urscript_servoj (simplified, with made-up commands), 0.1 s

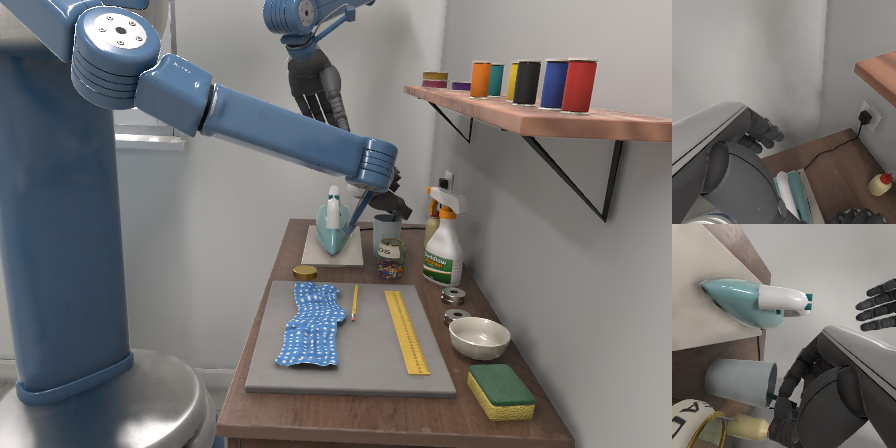R joints 49 -13 -81 41 124 -57 -161, 578 435 105, 18 81 -56, -95 28 11, 0, tips 24 54 154, 27 75 157, 10 63 93, -14 60 82, -31 58 75. L joints 86 63 -118 140 -117 108 42, 427 411 273, 38 17 -91, 65 -75 13, 136, tips 21 15 175, 30 -148 177, 6 -149 178, -18 -150 173, -40 -147 146. Torso joints 531. Camera 1187 -513 401, -61 74 -28, 76 65 4
right: servoj([0.8589, -0.2239, -1.4122, 0.7169, 2.1708, -0.9904, -2.8058])
right: rq_move(255)
right: set_thumb([0.024, 0.054, 0.154])
right: set_index([0.027, 0.075, 0.157])
right: set_middle([0.010, 0.063, 0.093])
right: set_ring([-0.014, 0.060, 0.082])
right: set_little([-0.031, 0.058, 0.075])
left: servoj([1.4952, 1.0993, -2.0656, 2.4475, -2.0424, 1.8869, 0.7397])
left: rq_move(0)
left: set_thumb([0.021, 0.015, 0.175])
left: set_index([0.030, -0.148, 0.177])
left: set_middle([0.006, -0.149, 0.178])
left: set_ring([-0.018, -0.150, 0.173])
left: set_little([-0.040, -0.147, 0.146])
set_torso([0.531])

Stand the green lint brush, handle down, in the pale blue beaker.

right: servoj([0.8530, -0.2344, -1.4097, 0.6938, 2.1655, -0.9935, -2.8155])
right: set_thumb([0.024, 0.056, 0.153])
right: set_index([0.027, 0.073, 0.156])
right: set_middle([0.009, 0.063, 0.093])
right: set_little([-0.031, 0.058, 0.074])
